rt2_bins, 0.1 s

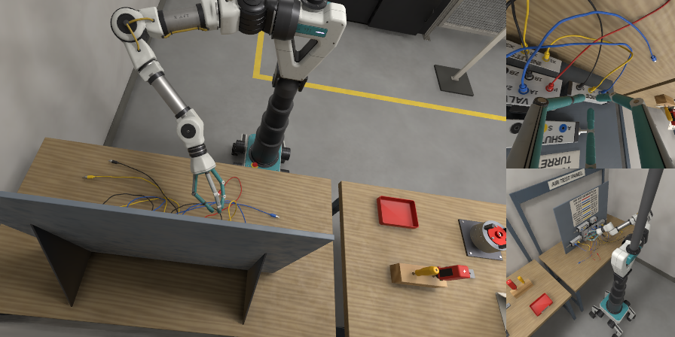R 596 -221 999, 66 42 -62, -22 90 38, 25, tips 0 -19 199, 16 10 199, -17 10 199. Base. Camera 907 -191 1964, -45 7 -89, -10 99 13

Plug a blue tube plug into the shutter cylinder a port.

0 124 140 126 127 129 141 218 128 128 128 128 128 128 128 128 128 128 128 128
